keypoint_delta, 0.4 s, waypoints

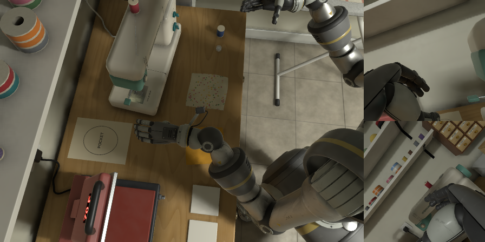R 220 693 589, -60 -8 -80, -80 0 60, 81, tips 13 -10 103, 18 89 104, 3 90 105, -11 90 102, -24 88 86. L -106 847 312, -65 64 42, 75 63 20, 35, tips 12 -15 104, 18 -63 105, 3 -63 105, -10 -64 102, -23 -66 92. Camera 1774, 0 94 35, 100 0 0

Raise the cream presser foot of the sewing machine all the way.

R500500500 L497527559474495471489490485t500500500i500500500m500500500r500500500l500501500
